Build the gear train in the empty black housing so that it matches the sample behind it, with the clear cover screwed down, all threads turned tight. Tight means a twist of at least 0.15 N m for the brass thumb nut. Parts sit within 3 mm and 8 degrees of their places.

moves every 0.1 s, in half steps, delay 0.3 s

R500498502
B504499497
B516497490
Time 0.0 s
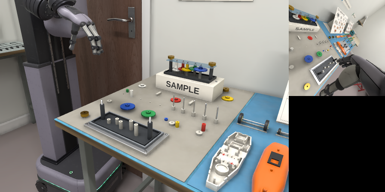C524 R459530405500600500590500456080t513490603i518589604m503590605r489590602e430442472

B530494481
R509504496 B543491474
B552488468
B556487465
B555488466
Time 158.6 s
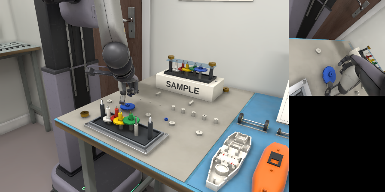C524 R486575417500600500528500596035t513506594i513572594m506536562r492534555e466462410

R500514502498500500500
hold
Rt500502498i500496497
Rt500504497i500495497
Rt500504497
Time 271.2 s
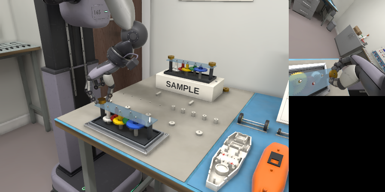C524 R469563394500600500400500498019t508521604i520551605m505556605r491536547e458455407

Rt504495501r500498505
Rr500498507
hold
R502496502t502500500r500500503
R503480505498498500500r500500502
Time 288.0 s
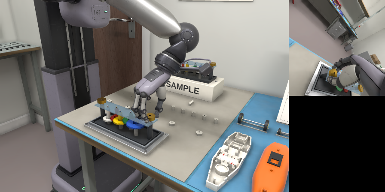C524 R503563369499600502416500446020t514521605i520554606m505555605r491536547e462480401

R499498504500372500500r500499504
R501498506500366500500r500499505
R502498509500364500500t499501500r500499504
R500498508500364500500r500499504
R500498508500364500500e413484475
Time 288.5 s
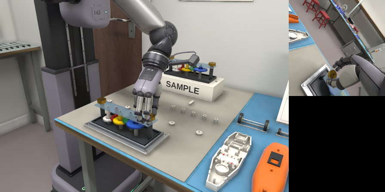C524 R503563368500600500462500407031t513517605i520560605m505560605r491535550e456468400

R499498506500364500500e419492478
R499498506500364500500
R499498504500366498500
R500496502500382498500
R498498502500402500500
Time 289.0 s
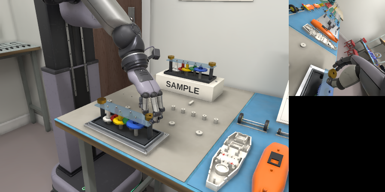C524 R503563369500600500556500417030t513518605i520561605m505560605r491534555e440463395

R498498502500438500500
R498498502
hold
R500498502500498500500t500504500i500495500m500496500
Rt500505500i500494500m500495500
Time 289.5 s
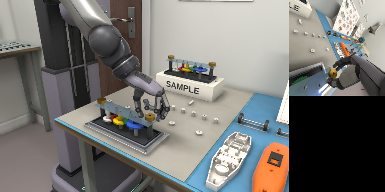C524 R503563369500600500599500483030t513518605i520561605m505560605r491534555e436463394

R502498502t500505500i500494500
Rt500505500i500494500m500495500
Rt500499500i500498500m500495500
Rt500501499i499498499m500499499
Rt501508498i499496498m500497498r500500499
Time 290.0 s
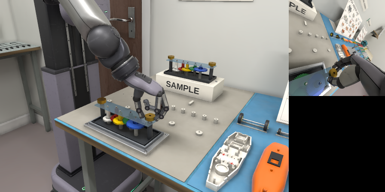C524 R503563369500600500599500487022t513522605i520556606m505557605r491534555e436463394

Rt501515496i499493498m500495497r500500497
Rm500495498
Rt501513497
Rm500495498r500500498
Rr500500498
R500500502500504500500t500511497r500500498
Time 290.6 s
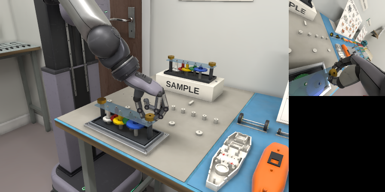C524 R503563369500600500599500487018t513523604i520554605m505555605r491534553e437463394

R500500502500526500500
R502500500500556500500r500501498
R502498500500590500500
R500498500500614500500e500504498
R500498500500630500500t502513496r500501498
R498500500500636502500t502515496i499494498m500494498
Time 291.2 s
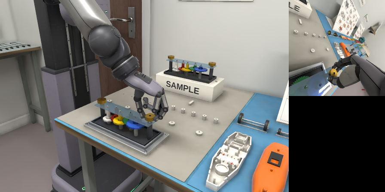C524 R503563369500600500597500475018t512523604i520553605m505555605r491534550e436463394

R498498500500638502500t503516495i498493498m500493498
R498498500498638502500t503517495r500501499e580520520
R496500501498638502500
R496500501500638502500m499493497
R495500503500638502500
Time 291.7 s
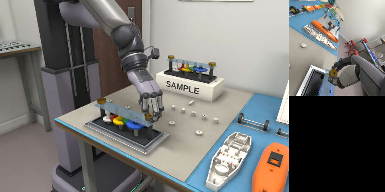C524 R504563369501600501540501408018t512523604i520553605m506555605r491536547e442464395

R497500504500636502500
R497500506500620502500
R497500506502598500500
R497500506502564500500
hold
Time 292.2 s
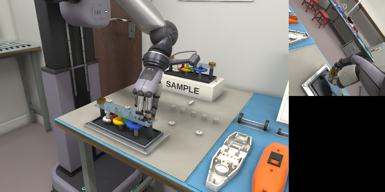C524 R503562368501600500444500417018t512523604i520553605m505554605r491536547e458472400

hold
hold
hold
Rt502513496i499494498m500495498
R498498502t500504499i500498499m500498499
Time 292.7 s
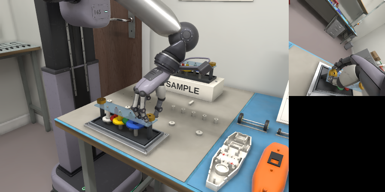C524 R503563369500600500413500451018t513523604i520553605m505554605r491536547e463479402

Rt500499500i500501500m500501500
Rt500498500i500502500m500502500
Rt500497500i500504500m500504500
Rt500497500i500505500m500505500
Rt500497500m500503500
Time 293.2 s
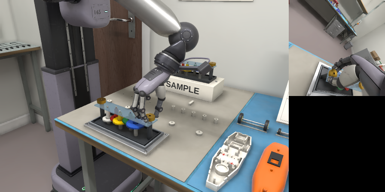C524 R503563369500600500413500451020t513521604i520554605m505555605r491536547e463479402

hold
Rt500499500i500503500m500501500r500498503
Rt500501500i500502500r500499504
R500496502498496500500t500501500r500499504
R500496502498476500500r500499505
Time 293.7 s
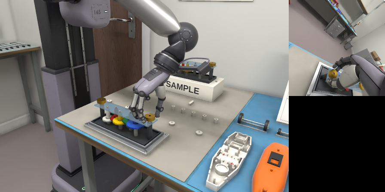C524 R503563369500600500413500451029t513517604i520559605m505559605r491536547e463479402

R500496502500448500500r500499504
R501498504500418500500r500499504
R501498504500394500500
R501498504500380500500
R501496504500374500500
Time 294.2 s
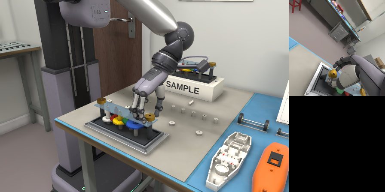C524 R503563369500600500423500436029t513518604i520561605m505560605r492534554e462477401

R501498506500372500500
R501498506500372500500
R499498506500372500500
R499498506500372500500
R499498506500372500500
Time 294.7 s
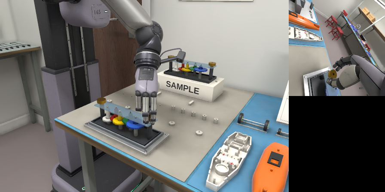C524 R503563369500600500499500400030t513518604i520561605m505560605r492534555e451466398

R499498506500372500500
R499498504500372498500
R498498502500376498500
R498498502500388500500
R495498503500408500500
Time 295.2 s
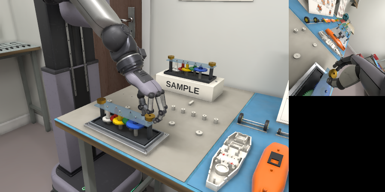C524 R503563369500600500580500440030t513518604i520561605m505560605r492534555e437463394

R497498504500442500500
hold
R500498502500490500500
Rt500504500i500496500m500497501
Rt500505500i500495500m500496501
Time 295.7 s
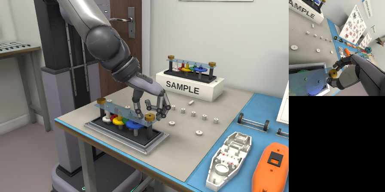C524 R503563369500600500600500504030t513518604i520561605m505560605r492534555e437464394

Rt500505500i500495500m500496500
Rt500504500i500495500m500494500
Rt500499500i500495500m500494500
Rt500503499i500498499m500499499
Rt501510497i499496498m500497497r500500499
Rt501517495i499494498m500494497r500500497
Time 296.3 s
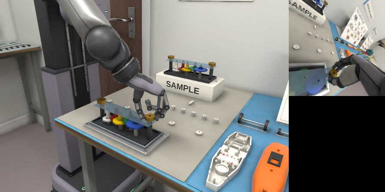C524 R503563369500600500600500506021t513522605i520555606m505555606r492534555e437465393

Rt502518495i499493498m500493497
Ri499492498
Ri499491497m500492497r500500498
Rt502515495r500500498
R502498502500504500500r500500498
R502498502500524500500t501513496i498493498m500493497r500500498
R502498502500550500500t501510497i498495499m500495498r500501498
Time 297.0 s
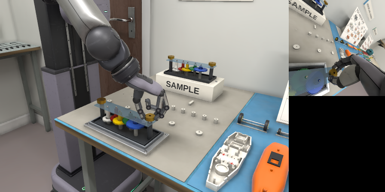C524 R503563369500600500600500506018t513524604i521555605m505555605r492534552e437465393

R502498500500580500500r500501498
R500498500500604500500t502511497r500501498e485492501
R500498502500616500500
R498498502500622500500t502514496i499494498r500501499
R498498502500622502500t502516496i499493498m500494498r500501499
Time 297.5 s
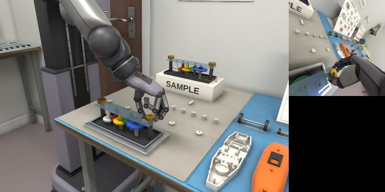C524 R503563369500600500597500475019t512523604i520554605m505555605r492535549e436463394

R498498502500624502500t502517495i499492498m500493498
R498498500500624502500
R498498500498624502500e574518518
R498500500498622502500
R498500502500622502500
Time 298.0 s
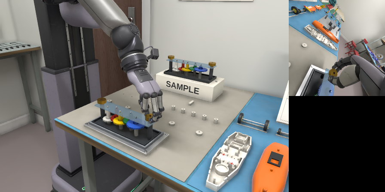C524 R503563369500600501542501409018t513524604i520555605m505555605r491536547e440464394

R498500502500622500500
R497500504500620500500
R497500504500608502500
R497500504500588502500
R497500504500556500500
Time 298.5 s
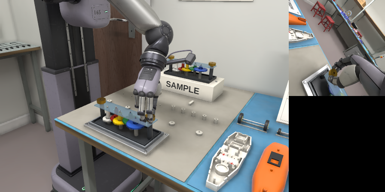C524 R503563369501600500455500410018t512524604i520554605m505555605r491536547e454469398

R497500504500528500500
hold
hold
hold
hold
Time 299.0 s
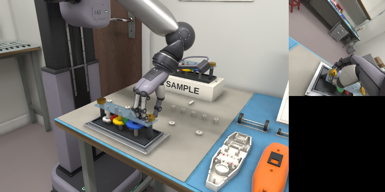C524 R503563369500600500418500443018t513524604i520554605m505554605r491536547e462477401

hold
Rt502512497i499494498m500495498
Rt501504499i500498499m500498499
R498498500t500499500i500501500m500501500
Rt500498500i500503500m500502500
Rt500498500i500504500m500504500
Rt500497500i500505500m500505500
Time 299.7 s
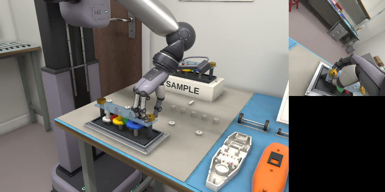C524 R503563369500600500418500443019t513523604i520554605m505554605r491536547e462477401

hold
hold
Ri500501500r500499501
Rr500499504
R499496504500496500500
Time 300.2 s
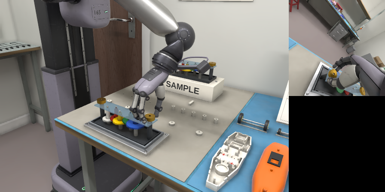C524 R503563369500600500418500443028t513519604i520560605m505559605r491536547e462477401

R499496504500476500500r500499505
R500496502500450500500r500499505
R500498502500420500500
R502498502500396500500
R501498504500382500500r500500501
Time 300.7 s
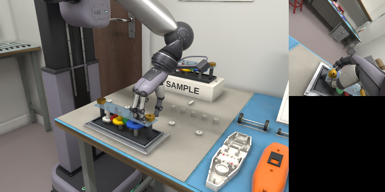C524 R503563369500600500423500437030t513518604i520560605m505560605r492534552e462477401

R501498506500378500500r500500501
R501498506500376500500
R501498506500376500500
R501498506500376498500
R499498506500376498500
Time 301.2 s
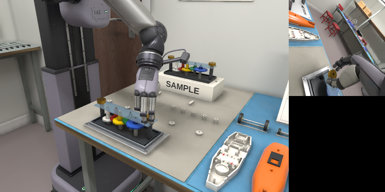C524 R503563368500600500488500401030t513518605i520560605m505560605r492534555e452468398

R499498506500376500500
R499498506500376500500
R499498504500376500500
R499498504500378498500
R497498504500390500500
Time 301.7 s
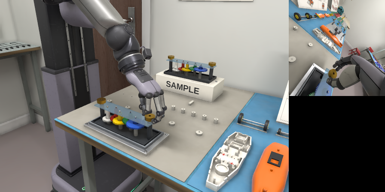C524 R503563369500600500571500430030t513518605i520560605m505560605r492534555e438463394

R495498503500410500500e520514500
R495498503502444500500
R499498504502472500500
hold
Rt500504500i500496500m500496500
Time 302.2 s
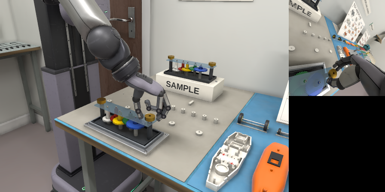C524 R503563369500600500600500501030t513518605i520560605m505560605r492534555e438464394

R500498502t500505500i500495500m500495500
Rt500505500i500495500
Rt500505500i500495500m500495500
Rt500504500i500495500m501500500
Rt500499500i500495500
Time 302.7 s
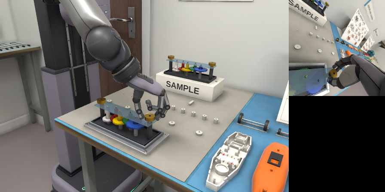C524 R503563370500600500600500509023t513521605i520557605m505557605r492534555e439464394

Rt500504499i499499499m500497499
Rt501510497i499496498m499493498r500500498
Rt501514496i499495498
Rr500500497
Rm500494498
Rm500493498r500500498
Rr500500498
hold
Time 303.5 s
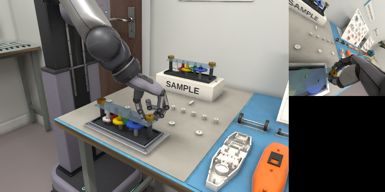C524 R503563370500600500600500509018t513524604i520553605m505555605r492534553e439464394

R500500502500504500500t501513496i499494498m500493497r500500498
R500500500500524500500r500500498
R502500500500550500500m500492497
R502498500498580500500t501514496r500501498
R502498500498602500500
R500498500500616500500t501516495m499492497
R500500500500620500500t501517495i499493498r500501499
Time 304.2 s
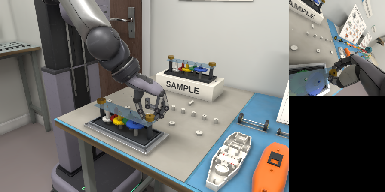C524 R503563369500600501600500497017t513524604i520553605m506555605r492534549e438464394

R498500500500622500500r500501499e521514498
R498498500500622502500
R498498500500624502500
R498500500500624502500e574518518
R498500502498624502500
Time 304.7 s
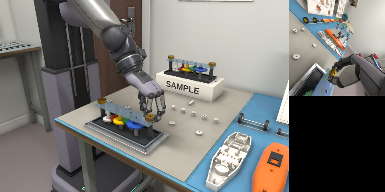C524 R504563369501600501567500426017t513524604i521552605m505555605r492536548e436464394

R496500501498622502500
R496500501500622502500
R497500504500620502500
R497500504500606502500
R497500506500586500500
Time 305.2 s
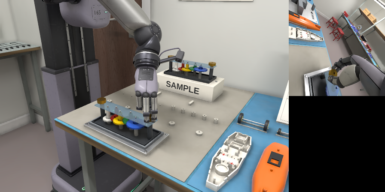C524 R503563369501600500484500401017t513524604i521552605m505555605r492536547e451468397

R497500504500556500500
hold
hold
hold
hold
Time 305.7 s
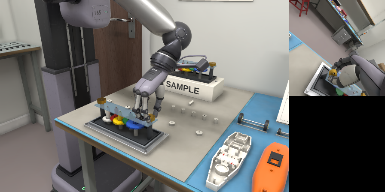C524 R503563369500600500423500436017t513524604i521552605m505555605r492536547e461477401

Rt501513497i499496499m500494498
R498498502t500504499i499498499m500498499
Rt500499500i500501500m500501500
R498498502t500498500i500502500m500502500
Rt500497500i500503500m500504500
Rt500496500i500504500m500505500
Ri500505500r500499504
Ri500505500
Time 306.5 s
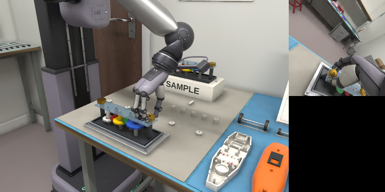C524 R503563369500600500420500440021t513521605i521554605m505556605r492536547e461477401

Rr500499504
Rr500499504
Rr500499504
hold
R500496502500496500500r500500502
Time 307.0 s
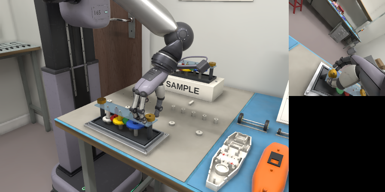C524 R503563369500600500420500440030t513518605i521560605m505561605r492535551e461477401

R500498502500474500500t500501500
R500498502500444500500
R500498502500410500500
R501496504500384500500
R501496506500370500500
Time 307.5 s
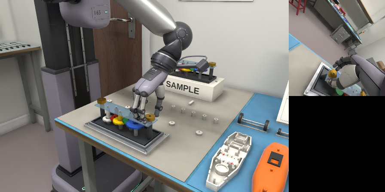C524 R503563369500600500425500434030t513518605i521560605m505561605r492534555e461477401

R501498506500364500500t499500500
R501498506500362500500
R500498508500362500500
R500498508500362500500e414488479
R499498506500364500500
